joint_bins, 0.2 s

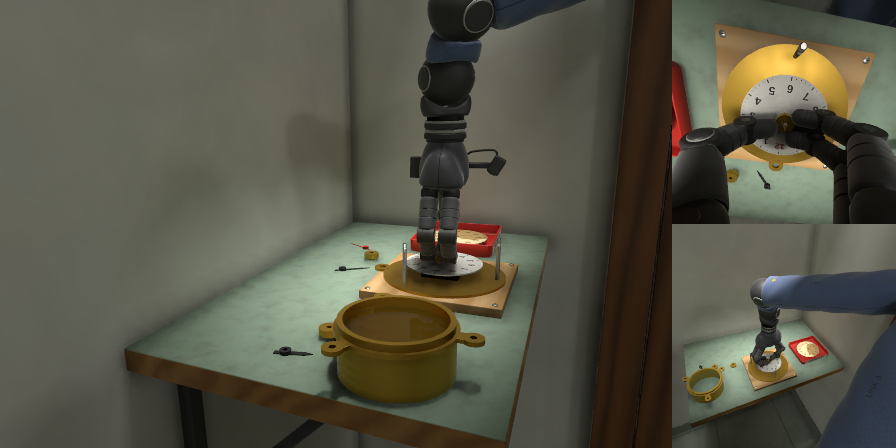R joints 122 21 -115 111 -68 23 37, 686 -14 45, 1 0 -100, -78 62 0, 12, tips 0 -19 159, 15 18 161, -15 12 160. Torso joints 451. Base. Camera 41 374 279, 92 -31 -23, -33 -94 -3

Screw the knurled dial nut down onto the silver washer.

124 130 134 128 122 126 202 0 128 128 128 128 128 128 128 128 128 128 128 128 128
